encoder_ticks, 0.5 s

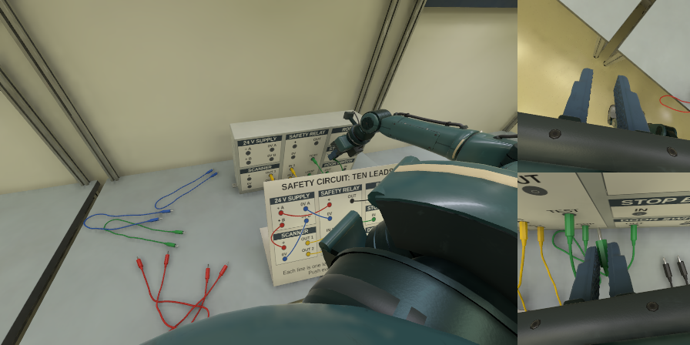R joints 102 108 -110 91 88 -52 -2, 353 -656 173, 47 -12 -87, -26 -97 -1, 11. L joints 72 111 -47 131 101 -80 26, 325 417 368, 46 1 -89, 1 -100 0, 25. Torso joints 498. Base. Head -41 40. Camera 93 -55 586, 58 -50 -64, -65 -76 0
3208,3274,796,3079,3045,1453,2029,11,2868,3309,1517,3540,3194,1133,2341,25,498,0,0,2048,1584,2504

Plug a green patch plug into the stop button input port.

3202,3241,714,2993,3028,1544,2120,0,2868,3309,1517,3540,3194,1133,2341,25,498,0,0,2048,1584,2504
